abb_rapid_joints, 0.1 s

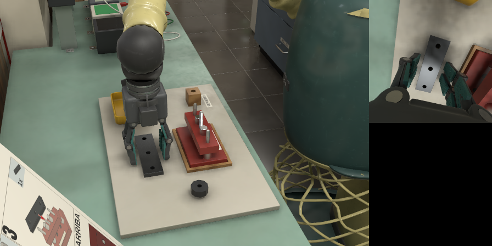R joints 124 -5 73 93 -55 -72 -16, 558 319 33, 0 0 -100, -97 -23 1, 56. Torso joints 424. Camera 491 1051 623, -1 -81 -58, -100 1 0
MoveAbsJ [123.8,-5.3,72.8,92.7,-55.1,-71.5,-16.5], vmax, fine, tool0;
g_MoveTo 56.3;
Set_torso [423.5];

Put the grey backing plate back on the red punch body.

g_MoveTo 16.3;
